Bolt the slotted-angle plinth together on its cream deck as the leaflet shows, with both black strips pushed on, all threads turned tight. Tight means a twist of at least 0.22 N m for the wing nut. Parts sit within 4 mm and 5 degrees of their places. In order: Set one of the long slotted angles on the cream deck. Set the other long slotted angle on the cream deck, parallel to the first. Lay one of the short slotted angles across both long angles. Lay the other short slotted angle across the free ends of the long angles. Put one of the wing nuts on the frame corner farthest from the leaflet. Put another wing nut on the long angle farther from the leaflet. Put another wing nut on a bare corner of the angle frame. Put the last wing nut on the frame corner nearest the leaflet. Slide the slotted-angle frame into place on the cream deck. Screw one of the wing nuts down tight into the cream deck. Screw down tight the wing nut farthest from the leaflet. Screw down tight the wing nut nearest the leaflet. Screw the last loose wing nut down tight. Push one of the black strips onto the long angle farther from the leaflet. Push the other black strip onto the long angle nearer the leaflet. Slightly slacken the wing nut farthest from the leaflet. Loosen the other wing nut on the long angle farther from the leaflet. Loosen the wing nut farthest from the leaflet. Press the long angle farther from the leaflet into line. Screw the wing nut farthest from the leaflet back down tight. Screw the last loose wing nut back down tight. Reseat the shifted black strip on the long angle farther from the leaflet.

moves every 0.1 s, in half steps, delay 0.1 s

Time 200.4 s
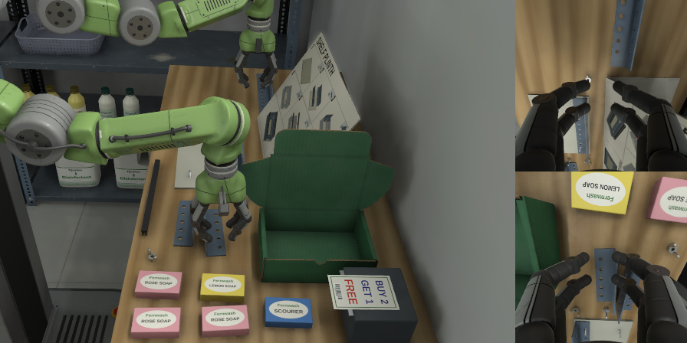C538 R491683436500600501401500485029t518477647i518522647m482522647r482478647e414629435 L507669572500600500600500508030t518523646i518477647m482477646r482523646e434623547

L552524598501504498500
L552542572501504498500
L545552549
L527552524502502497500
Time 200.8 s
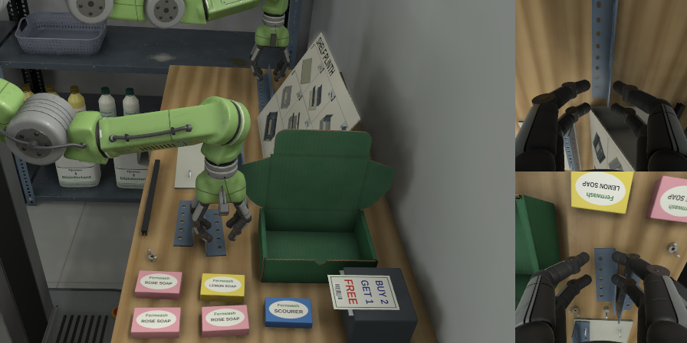C538 R492683436500600500401500485029t518477647i518522647m482522647r482478647e414629435 L518676591499600499600501506030t518523646i518477647m482477646r482523646e446617558

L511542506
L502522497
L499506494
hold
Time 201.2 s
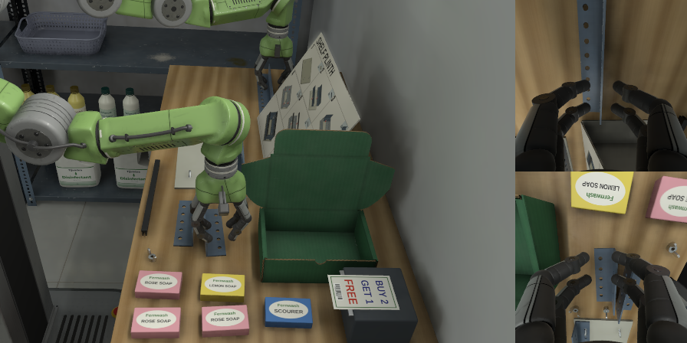C538 R491683436500600500401500485029t518477647i518522647m482522647r482478647e414629435 L521683593500600500600500505030t518523646i518477647m482477646r482523646e450616561

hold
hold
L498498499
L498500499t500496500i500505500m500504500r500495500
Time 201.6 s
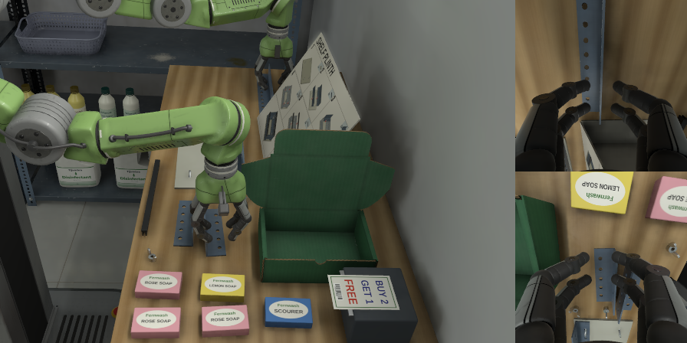C538 R491684436500600500401500485029t518477647i518522647m482522647r482478647e414629435 L521683593500600500600500505030t518523646i518477647m482477646r482523646e450617561

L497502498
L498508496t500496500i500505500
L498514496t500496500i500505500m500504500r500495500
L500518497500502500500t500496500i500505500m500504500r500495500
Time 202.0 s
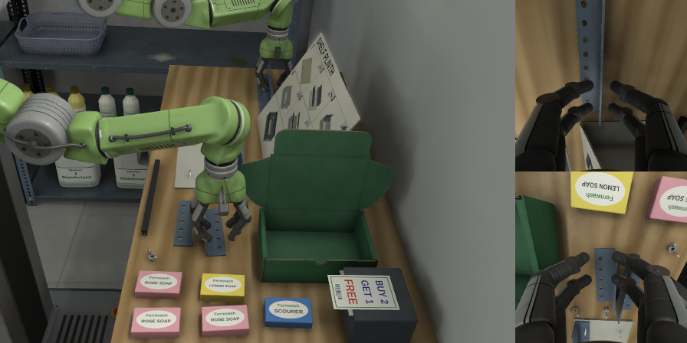C538 R491683436500600500401500485029t518477647i518522647m482522647r482478647e414629435 L521685592501600500600499505021t518519646i518482647m482481646r482518646e450617561

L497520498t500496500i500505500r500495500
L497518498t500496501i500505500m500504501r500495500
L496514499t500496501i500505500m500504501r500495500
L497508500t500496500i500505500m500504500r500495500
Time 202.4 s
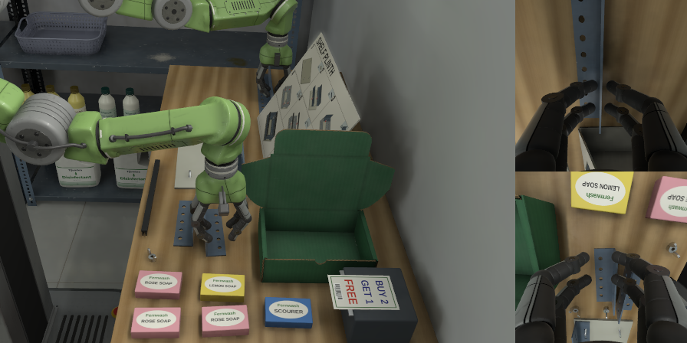C538 R491684436500600500401500485029t518477647i518522647m482522647r482478647e414629435 L521689592500600500600500504010t518514647i518488647m482485647r482512647e450618561

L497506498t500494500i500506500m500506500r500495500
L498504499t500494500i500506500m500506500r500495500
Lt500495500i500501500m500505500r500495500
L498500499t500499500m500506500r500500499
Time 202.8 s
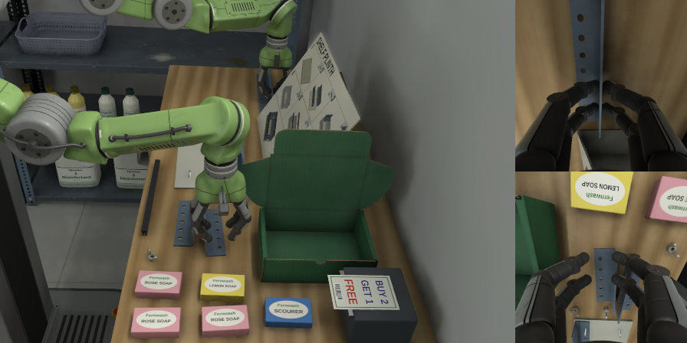C538 R491683436500600500401500485029t518477647i518522647m482522647r482478647e414629435 L521691592500600500600500504000t518507647i518491648m482491647r482508647e450618561

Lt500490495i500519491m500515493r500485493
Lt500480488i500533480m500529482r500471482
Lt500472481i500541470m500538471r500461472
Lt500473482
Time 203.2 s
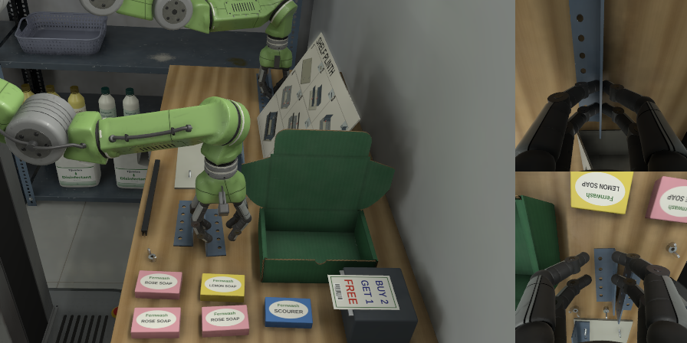C538 R491684436500600500401500485029t518477647i518522647m482522647r482478647e414629435 L521691592500600500600500504000t518506646i518493647m482493646r482506646e451618561

Lm500536473
Lt500474483r500463473
L495496496
hold
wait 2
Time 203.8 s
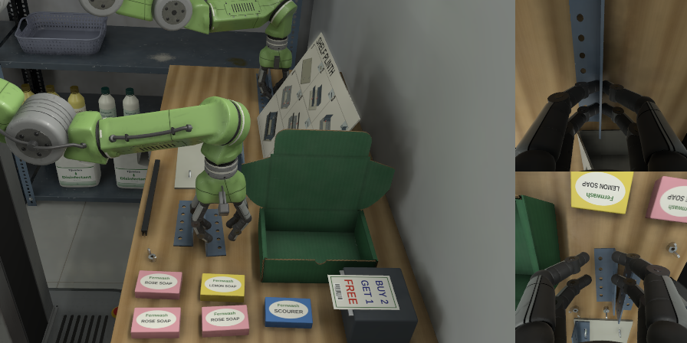C538 R491683436500600500401500485029t518477647i518522647m482522647r482478647e414629435 L521691592500600500600500504000t518505646i518493647m482493646r482506646e450618561

L498478499
L498458499500496500500
L500436503500482500500
L501422506502466501500
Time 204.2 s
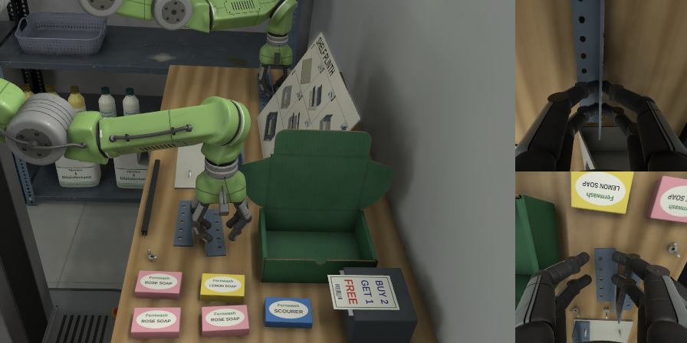C538 R492684436500600500401500485029t518477647i518522647m482522647r482478647e414629435 L521688592500600500600500505000t518505646i518493647m482493646r482505646e450618561

L504426511502446501500
L506442512502432501500
L507454513502424501500
L507454513502424501500
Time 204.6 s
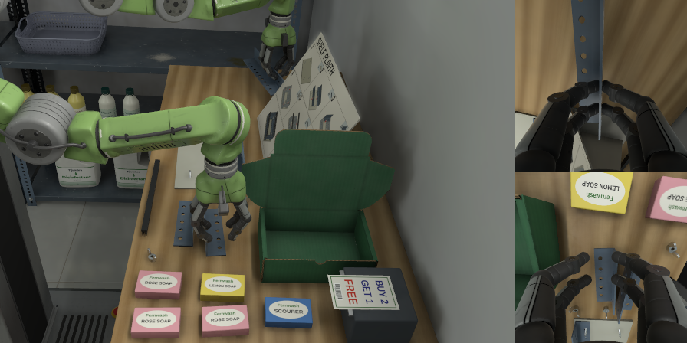C538 R491683436500600500401500485029t518477647i518522647m482522647r482478647e414629435 L522674594500600499592500540000t518505646i518493647m482493646r482505646e451613562

L507452513502424501500
L507452513502422501500
L507452513502422501500
L504452511502424501500
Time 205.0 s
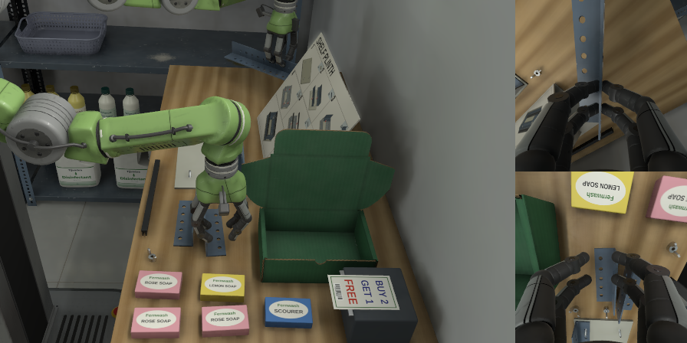C538 R492684436500600500401500485029t518477647i518522647m482522647r482478647e414629435 L524666598500600500556500583000t518505646i518493647m482493646r482505646e454609564

L499456507502424501500
L491462498502424501500
L477470481500424503500
L462480462500424503500
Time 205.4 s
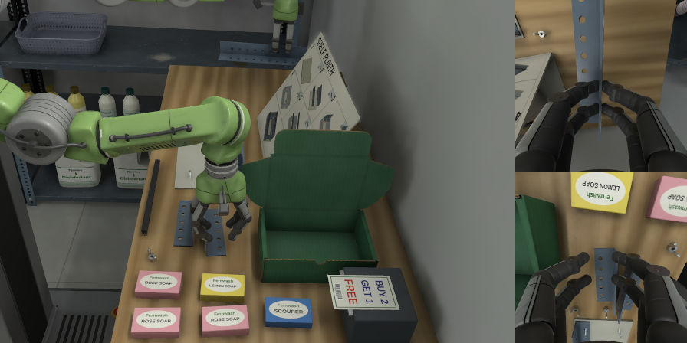C538 R492683436500600500401500485029t518477647i518522647m482522647r482478647e414629435 L525658600501600500503500600000t518505646i518493647m482493646r482505646e455606566

L442494438500428503500
L426506420499436502500
L416516410499446502500
L414520409499452502500
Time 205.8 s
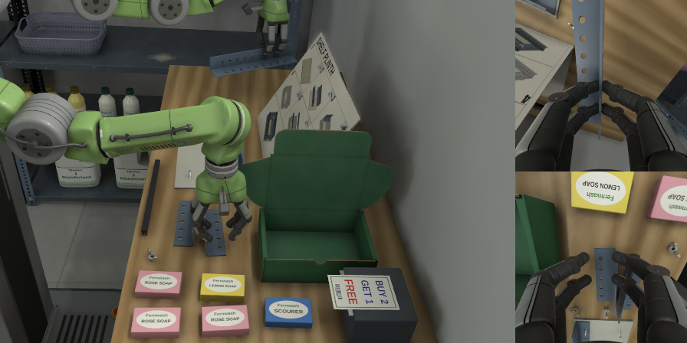C538 R492684436500600500401500485029t518477647i518522647m482522647r482478647e414629435 L514656589501600501453500588000t518505646i518493647m482493646r482505646e446617558

L414524409498454503500
L416524410498456503500
L419526410498456503500
L417524411498456503500
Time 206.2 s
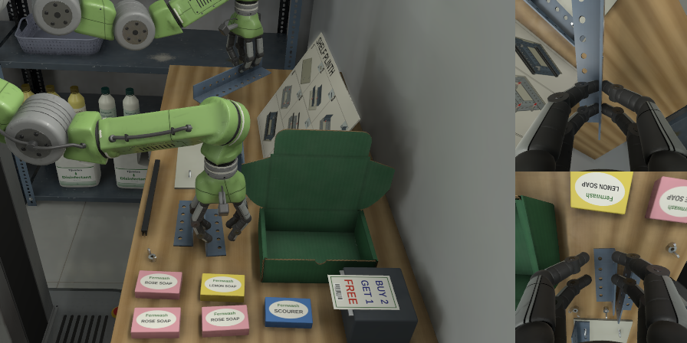C538 R491683436500600500401500485029t518477647i518522647m482522647r482478647e414629435 L496661570501600501425500566000t518505646i518493647m482493646r482505646e428628546

L416524410498456503500
L416524410498456503500
L416526410498456503500m500537473r500464475
L416526410498456503500
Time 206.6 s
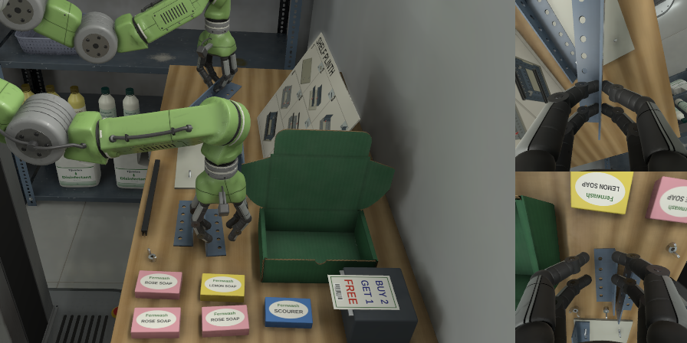C538 R491684436500600500401500485029t518477647i518522647m482522647r482478647e414629435 L479666552501600502408500538000t518505646i518493647m482493646r482505645e408633537

L415526411498458503500
L418526414496458502500
L429534428497464500500
L445540444499472502500
